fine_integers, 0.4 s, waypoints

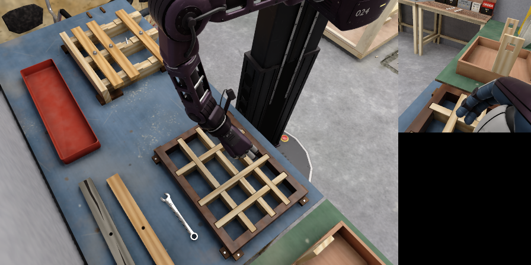R 183 -331 157, -8 47 -88, 99 17 0, 33, tips 13 16 104, 20 62 105, 5 63 105, -9 34 55, -18 33 50. Base. Camera 502 -644 875, -49 24 -84, 44 90 1
18276,-33119,15727,-17603,-20806,-4430,3345,1252,1637,10407,1993,6229,10543,526,6256,10540,-867,3351,5546,-1816,3312,5004,0,0,0

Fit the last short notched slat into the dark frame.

done
